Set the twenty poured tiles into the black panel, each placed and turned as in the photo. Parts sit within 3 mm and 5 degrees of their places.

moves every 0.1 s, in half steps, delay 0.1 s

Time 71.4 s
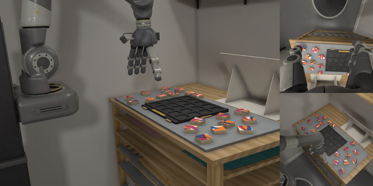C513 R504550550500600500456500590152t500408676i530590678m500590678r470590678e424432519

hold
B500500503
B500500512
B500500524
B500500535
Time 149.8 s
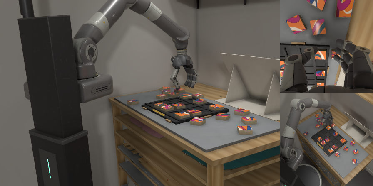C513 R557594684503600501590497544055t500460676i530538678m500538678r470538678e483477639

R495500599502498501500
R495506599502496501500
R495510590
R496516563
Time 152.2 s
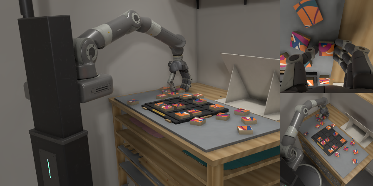C513 R556607713502600501589497546047t500463676i530534678m500534679r470534678e487502649

Rt500503499i500500501m500498499
Rt500506499i500499500m500497499r500499500
Rt500506498
Rt500506498i500497499m500495499r500497499
Rt500506499m500494499
Rr500497499
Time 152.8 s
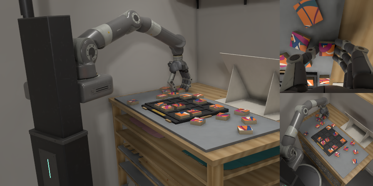C513 R556607713502600501589497546046t500465675i530534678m500535678r470533678e487502649

hold
R500498500
R500488500
R499478498
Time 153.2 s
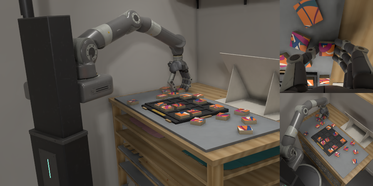C513 R556607713502600501589497546046t500465676i530534678m500534678r470533678e487501649

R500466492500506500500
R499460480500518500500
R497462449500544500500
R495466421498566501500e462432489
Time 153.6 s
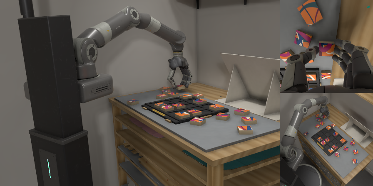C513 R556599709503600501594497535046t500465676i530534678m500534678r470533678e483492647

R494474408498576501500
R495484410500578500500
R497494410500578500500
R496498408498578501500
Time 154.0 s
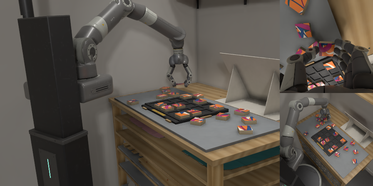C513 R554594689503600500597497477046t500465676i530534678m500534678r470533678e476479644

R496498408498576501500
R496498408498576501500
R496500408498576501500
R497500410498578501500
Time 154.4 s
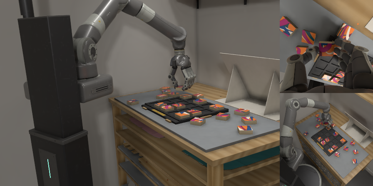C513 R553594668502600498567497426046t500465676i530534678m500534678r470533678e471473642

R495500410498578501500
R495500410498576501500e489500505
R496500408498576501500e493504506
R496500408498576501500e497504503
